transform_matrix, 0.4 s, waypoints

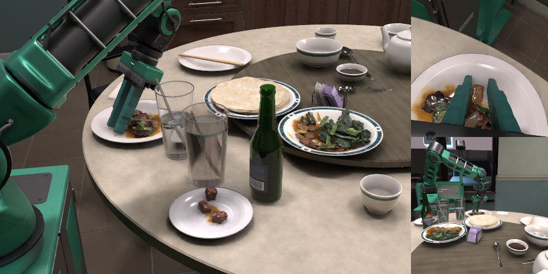R 450 362 22, -47 -21 -86, -43 90 2, 26. Camera 541 -751 589, 9 87 -49, 99 -13 -4
matrix: -0.770 -0.427 -0.474 0.450 -0.373 0.904 -0.208 0.362 0.517 0.016 -0.856 0.022; gripper: 0.026

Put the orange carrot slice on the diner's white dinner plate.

matrix: -0.771 -0.427 -0.473 0.451 -0.373 0.904 -0.207 0.361 0.517 0.017 -0.856 0.025
